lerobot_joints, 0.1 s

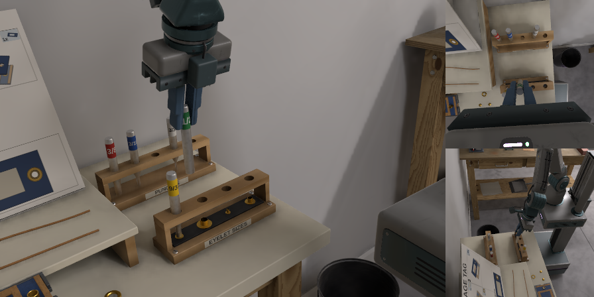R joints -19 25 44 108 -40 51 81, 391 379 186, 28 2 -96, 7 -100 0, 14. Torso joints 537. Camera -175 662 448, 76 -47 -45, -55 -83 -6
{"j1.pos": -19.0, "j2.pos": 24.7, "j3.pos": 44.3, "j4.pos": 108.2, "j5.pos": -40.5, "j6.pos": 51.1, "j7.pos": 80.8, "grip.pos": 13, "t1.pos": 536.6}

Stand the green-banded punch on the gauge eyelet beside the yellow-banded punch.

{"j1.pos": -21.4, "j2.pos": 24.1, "j3.pos": 43.9, "j4.pos": 112.0, "j5.pos": -41.5, "j6.pos": 49.0, "j7.pos": 85.3, "grip.pos": 0, "t1.pos": 536.9}
